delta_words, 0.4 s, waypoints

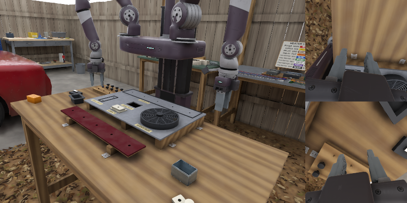R -320 328 1151, 1 100 -1, -100 1 -7, 46. L 290 279 730, 0 100 0, -73 0 -69, 38. Base. Camera 413, 2 35 94, 100 -5 0

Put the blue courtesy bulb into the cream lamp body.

R left 2 down 21 away 145 tipaway 1 cw 17 L away 1 tipaway 0 B500500500
